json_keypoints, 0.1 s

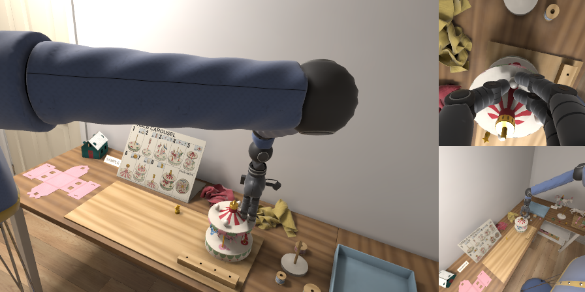R 789 -382 952, 6 3 -100, -91 -41 -7, 6, tips 0 -15 177, 15 13 179, -15 14 178. Base. Camera 17 -803 1645, 71 54 -45, 65 -76 10
{"arm": {"points": [781.0, -385.5, 1071.9, 800.5, -377.1, 953.1, 777.0, -387.5, 951.3], "thumb": [0.0, -14.8, 177.0], "index": [15.2, 13.3, 178.8], "middle": [-15.2, 13.6, 178.2]}, "base": [0.0, 0.0, 0.000]}

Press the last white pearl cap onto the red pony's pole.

{"arm": {"points": [759.6, -395.6, 1072.9, 793.9, -380.2, 958.5, 776.1, -388.1, 953.9], "thumb": [0.0, -8.9, 177.0], "index": [15.2, 7.2, 178.8], "middle": [-15.2, 8.7, 178.2]}}
